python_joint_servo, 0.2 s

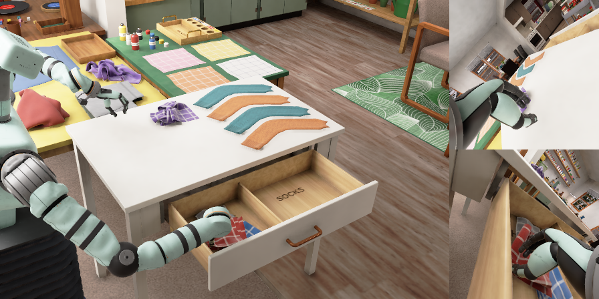R joints 36 47 -11 72 -122 83 101, 573 -336 743, -1 7 -100, 57 82 5, 24, tips 12 21 104, 18 57 105, 3 58 106. L joints 80 93 -70 136 59 -57 87, 512 228 961, 25 -7 -96, -93 24 -26, 23, tips 13 -22 105, 18 -57 105, 3 -57 105. Torso joints 188. Base. Camera -34 -1321 1853, 46 70 -55, 84 -54 2
right.servo_j([0.635, 0.817, -0.185, 1.251, -2.128, 1.454, 1.758])
right.gripper.move(0.024)
right.move_thumb(0.012, 0.021, 0.104)
right.move_index(0.018, 0.057, 0.105)
right.move_middle(0.003, 0.058, 0.106)
left.servo_j([1.404, 1.623, -1.230, 2.369, 1.028, -1.001, 1.514])
left.gripper.move(0.023)
left.move_thumb(0.013, -0.022, 0.105)
left.move_index(0.018, -0.057, 0.105)
left.move_middle(0.003, -0.057, 0.105)
torso.move(0.188)
base.move(0.000, 0.000, 0.000)

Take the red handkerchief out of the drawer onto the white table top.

right.servo_j([0.624, 0.812, -0.183, 1.249, -2.126, 1.441, 1.751])
right.move_index(0.018, 0.058, 0.105)
right.move_middle(0.003, 0.058, 0.105)
left.gripper.move(0.022)
left.move_middle(0.003, -0.058, 0.105)
